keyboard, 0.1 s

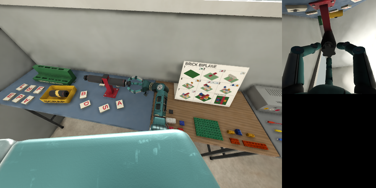R -80 506 491, -99 1 17, -14 -63 -76, 51, tips 0 -34 152, 29 17 152, -30 17 152. Base. Head 86 52. Camera 653, 0 79 62, 100 0 0

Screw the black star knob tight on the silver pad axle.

> i10 l2
